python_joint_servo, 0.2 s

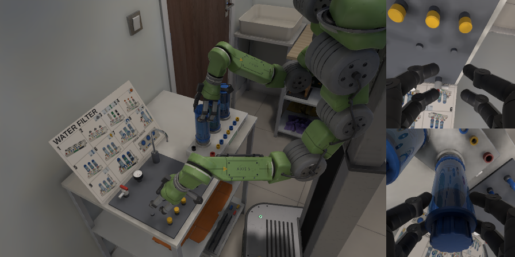R joints -18 -32 59 93 138 127 39, 441 -71 190, 29 14 -95, -42 91 0, 43, tips 19 -28 146, 18 30 146, -18 29 146, -18 -28 146. L joints 21 -20 34 90 44 -88 -95, 527 288 106, 56 -10 -82, 18 98 0, 28, tips 18 22 147, 18 -22 147, -18 -22 147, -18 22 147. Torso joints 818. Base. Camera 278 818 912, 17 -73 -66, -98 -18 -5
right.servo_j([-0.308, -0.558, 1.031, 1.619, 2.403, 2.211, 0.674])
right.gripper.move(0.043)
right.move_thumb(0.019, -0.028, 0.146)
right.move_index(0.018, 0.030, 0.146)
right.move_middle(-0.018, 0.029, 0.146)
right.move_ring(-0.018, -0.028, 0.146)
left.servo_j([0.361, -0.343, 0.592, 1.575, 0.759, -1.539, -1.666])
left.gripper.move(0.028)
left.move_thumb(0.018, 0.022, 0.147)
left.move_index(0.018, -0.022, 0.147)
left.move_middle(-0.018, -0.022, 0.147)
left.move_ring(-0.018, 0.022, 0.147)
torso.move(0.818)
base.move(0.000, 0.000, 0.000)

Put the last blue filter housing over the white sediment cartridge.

right.servo_j([-0.307, -0.551, 0.995, 1.622, 2.429, 2.169, 0.697])
right.gripper.move(0.028)
right.move_thumb(0.019, -0.012, 0.141)
right.move_index(0.018, 0.005, 0.139)
right.move_middle(-0.018, 0.004, 0.139)
right.move_ring(-0.018, -0.004, 0.139)
